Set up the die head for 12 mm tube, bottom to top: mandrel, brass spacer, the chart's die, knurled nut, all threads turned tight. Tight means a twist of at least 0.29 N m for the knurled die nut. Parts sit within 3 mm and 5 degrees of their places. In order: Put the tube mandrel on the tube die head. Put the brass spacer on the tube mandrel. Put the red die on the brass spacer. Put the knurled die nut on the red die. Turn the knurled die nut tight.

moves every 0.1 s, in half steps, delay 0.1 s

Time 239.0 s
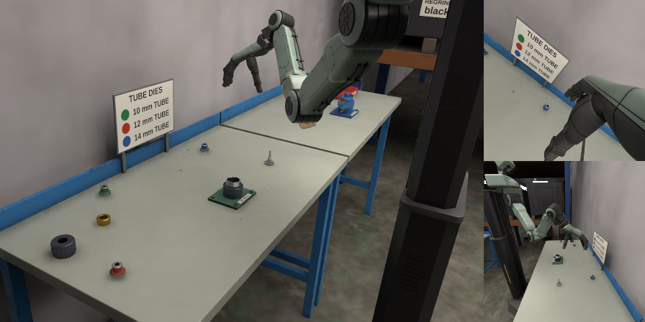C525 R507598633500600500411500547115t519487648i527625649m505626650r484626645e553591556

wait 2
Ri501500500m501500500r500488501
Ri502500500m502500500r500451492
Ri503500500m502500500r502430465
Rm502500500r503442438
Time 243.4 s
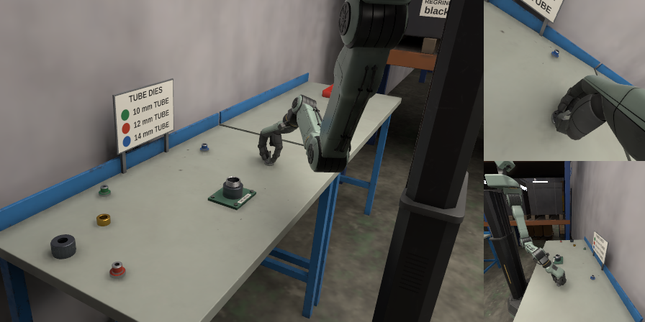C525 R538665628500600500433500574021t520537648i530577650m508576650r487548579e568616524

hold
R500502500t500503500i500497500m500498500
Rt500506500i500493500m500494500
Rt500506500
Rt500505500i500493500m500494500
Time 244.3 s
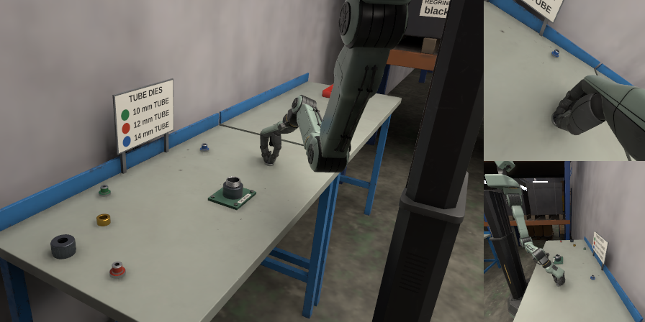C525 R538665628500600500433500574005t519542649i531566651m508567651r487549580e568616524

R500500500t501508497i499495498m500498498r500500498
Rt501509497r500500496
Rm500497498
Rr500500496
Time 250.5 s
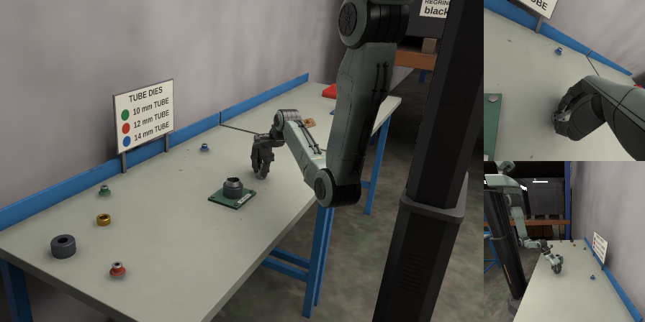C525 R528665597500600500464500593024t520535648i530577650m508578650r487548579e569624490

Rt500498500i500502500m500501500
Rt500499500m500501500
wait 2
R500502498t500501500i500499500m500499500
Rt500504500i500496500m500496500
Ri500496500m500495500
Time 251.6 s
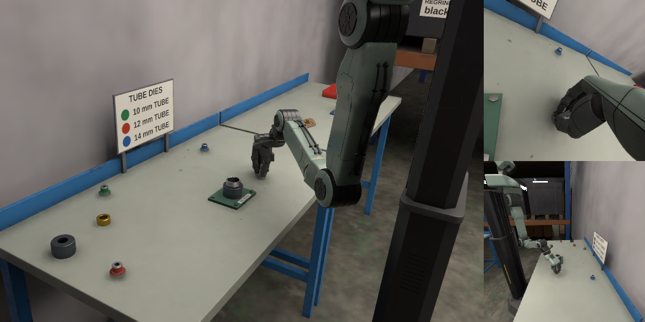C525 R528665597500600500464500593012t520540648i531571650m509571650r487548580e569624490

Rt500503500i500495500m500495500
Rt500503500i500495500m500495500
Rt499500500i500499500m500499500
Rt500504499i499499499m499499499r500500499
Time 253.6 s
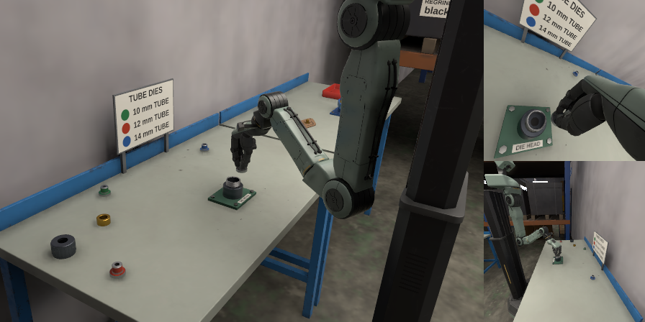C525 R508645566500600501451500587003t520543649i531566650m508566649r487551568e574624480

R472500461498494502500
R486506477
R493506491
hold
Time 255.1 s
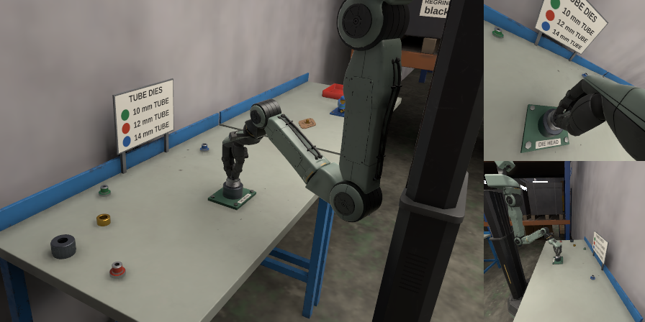C525 R503650558500600500448500585003t519543649i531566650m508565649r487551567e578624477

hold
R498504502
hold
hold
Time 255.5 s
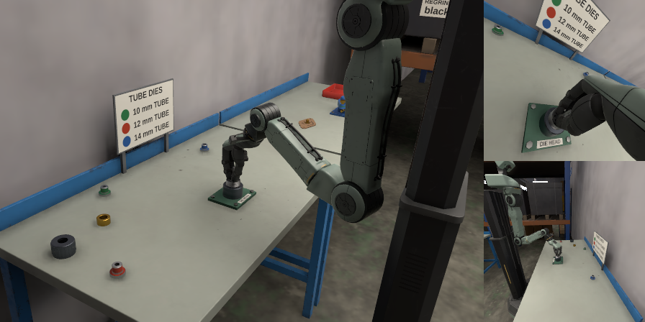C525 R503652558500600500448500585003t519543649i531566650m508565650r487551567e578624476

Rt500504499i499498499m500499499
Rt500499500i500499500m500499500
R500498500i500501500m500501500
R500494498t500499500
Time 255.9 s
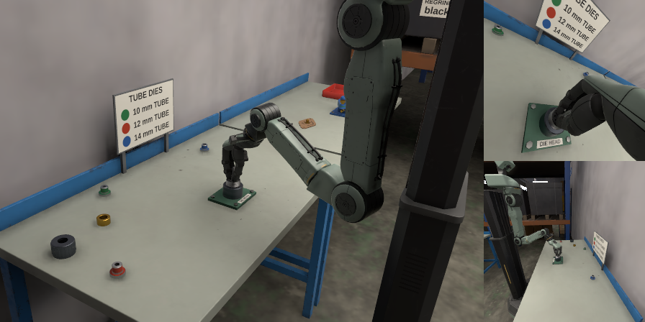C525 R503652558500600500448500585004t519543649i531566650m508566650r487551567e578624476

R500484498t500499500i500501500m500501500
R498470500t500498500i500501500m500501500
R489448496500496500500t500495500i500505500m500506500r500499501
R474436487500492500500t500492500i500509500m500510500r500498506
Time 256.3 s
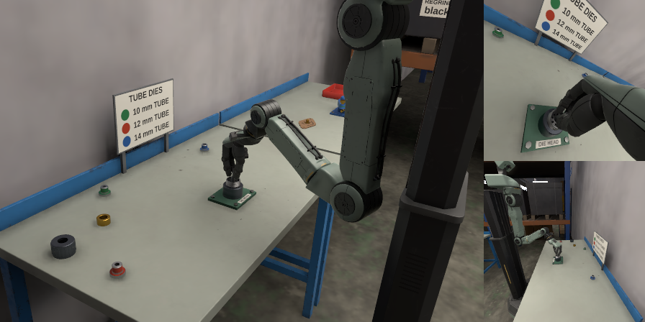C525 R503648558500600500448500585007t519541649i531568650m508567650r487551567e577624477

R444454472500486500500t500490500i500511500m500512500r500497508
R418484459500478500500t500490500i500512500m500512500r500498508
R409506454500474500500t500489500i500511500m500511500r500499506
R407514453500474500500t500489500i500511500m500511500r500500504
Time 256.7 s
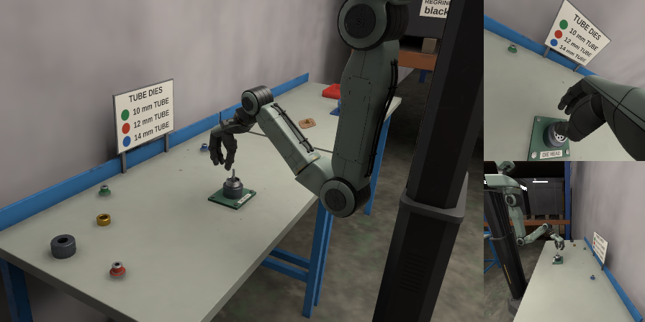C525 R492639552500600500439500579030t519530649i531580650m508580650r487548575e572624483

R407516451498476500500t500489500i500511500m500510500
R407516453498476502500t500494500i500507500
R407518453500474502500
R407518453500474502500
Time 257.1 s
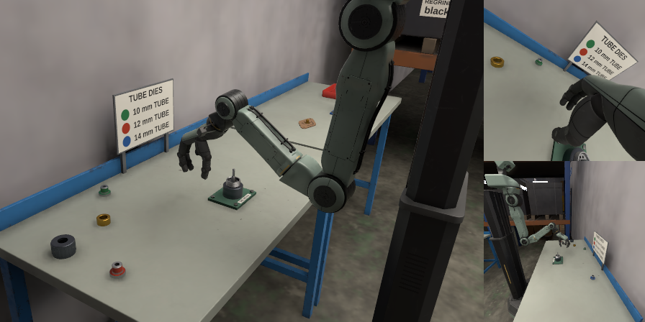C525 R472642542501600500425500567056t519518649i531593650m508593650r487548579e564624488

R407518453500474502500
R407518453500474502500
R407518453500474502500
R407518453498476502500
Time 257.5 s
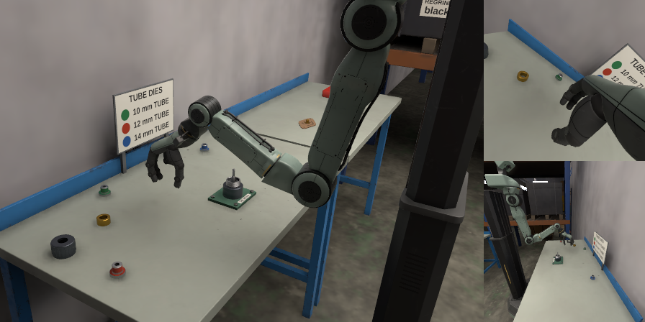C525 R451646531501600501414500551057t519518649i531594650m508594650r487548579e553622491

R407516453498476502500
R407516453500474502500
R407522453500474502500
R410526456499476504500
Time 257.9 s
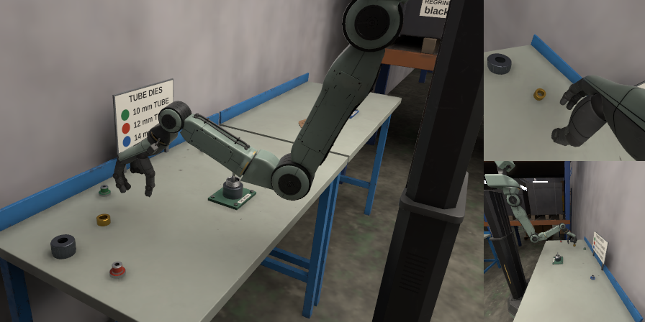C525 R431650521501600500406501533057t519518649i531594650m508594650r487548579e539619493

R425534463499480504500
R444540472500484502500
R466536484
R487528496500496502500
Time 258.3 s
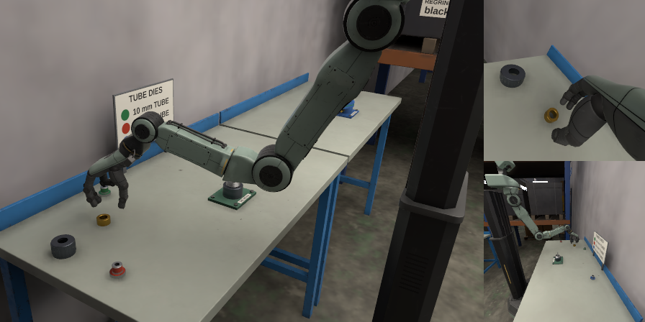C525 R414657512501600500402501518057t519518649i531594650m508594650r487548579e527614493

R498516500
hold
hold
hold
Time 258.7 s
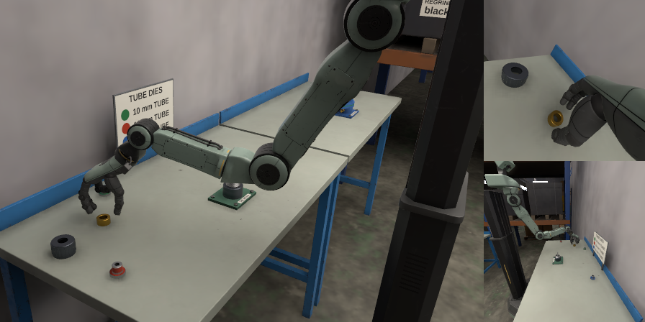C525 R413660511500600500401500517057t519518649i531594650m508594650r487548579e527613493

hold
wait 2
R496514499t501505500i500496500m500496500
R492526497t501506500i500495500m500494500
R494528497t500506500i500495500
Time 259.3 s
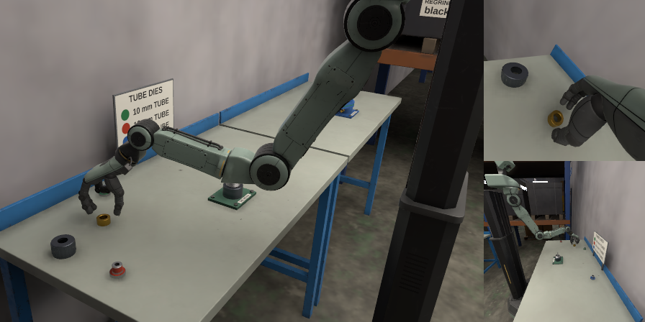C525 R412662511500600500401500517055t519519649i531593650m508593650r487548579e526613493

R498524500t500504500i500495500m500494500
R502514500t500504500i500495500m500494500
R502504500t500504500i500495500m500494500
Rt500504500i500494500m500494500
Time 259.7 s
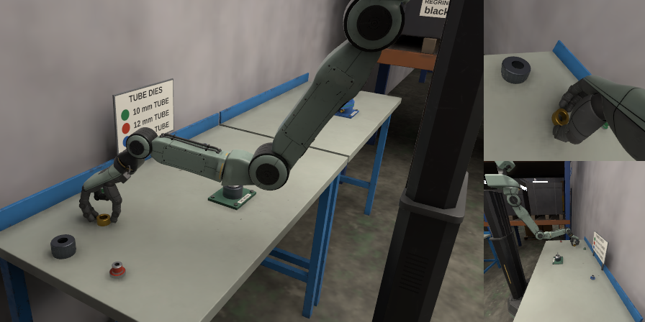C525 R412667511500600500401500517041t520525649i531586650m508585650r487548579e526613493

Rt500504500i500495500m500494500
Rt500505500i500494500m500494500
Rt500501500i500499500m500499500
Rt500506498i499498499m500497498r500500499
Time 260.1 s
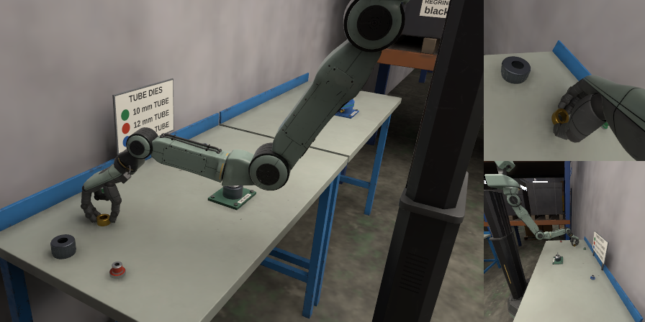C525 R412667511500600500401500517032t520528649i531580650m508579651r487548579e526613493

Rt501511497i499496498m500496497r500500497
Rt501514497i499494498m500494497r500500496
hold
Rr500500497
Ri499494499r500500497
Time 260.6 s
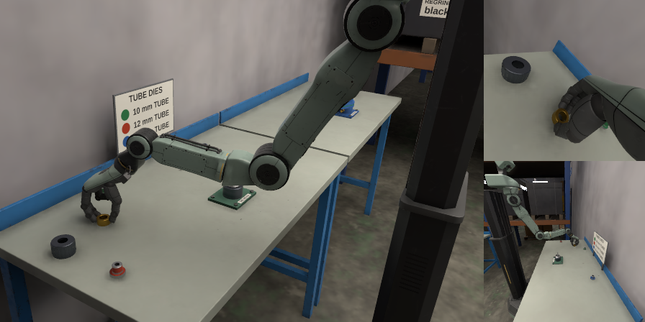C525 R412667511500600500401500517030t520530648i531580650m508579650r487548576e526613493

R500496500r500500497
R500482500r500501497
R504466503
R526448513500504502500r500501497
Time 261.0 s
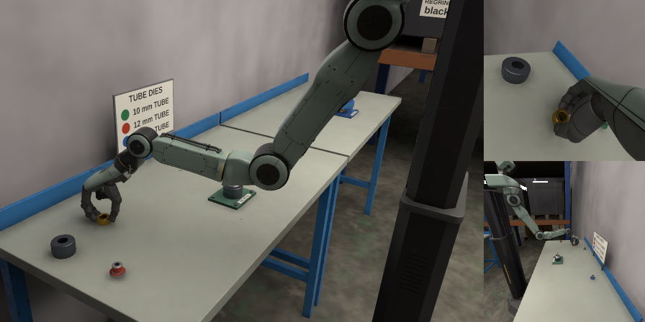C525 R412665511500600500401500517030t520530648i531580650m508579650r487549572e526613493

R554440526500506500500
R576450540500508500500
R591464548500510500500r500501498
R597476549500510498500
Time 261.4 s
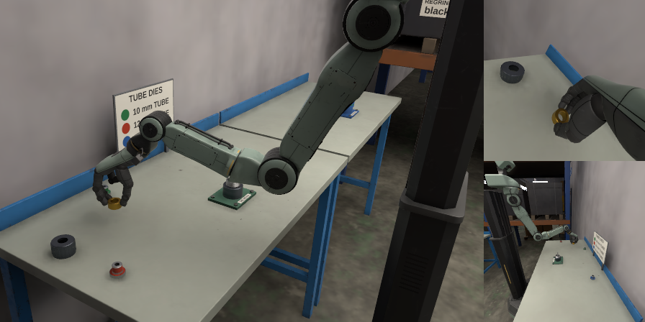C525 R422654516499600500402499521030t520530648i531580650m508579650r487550569e534617493

R597478549500510498500
R597480549498510498500r500501500
R599480550498510498500
R599478552500510498500
